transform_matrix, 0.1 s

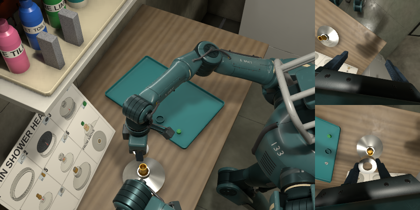R 503 55 169, 1 0 -100, -3 100 0, 47. L 471 332 261, 0 0 -100, 0 100 0, 110. Base. Camera 382 638 1221, 7 -58 -81, -99 -10 -1
right matrix: -1.000 -0.030 0.006 0.503 -0.030 1.000 -0.003 0.055 -0.006 -0.004 -1.000 0.169; gripper: 0.047
left matrix: -1.000 -0.001 0.000 0.471 -0.001 1.000 0.000 0.332 0.000 0.000 -1.000 0.261; gripper: 0.110
base: 0.000 0.000 0.000

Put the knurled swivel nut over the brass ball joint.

right matrix: -0.982 -0.189 0.006 0.499 -0.189 0.982 0.002 0.067 -0.007 0.001 -1.000 0.131; gripper: 0.037
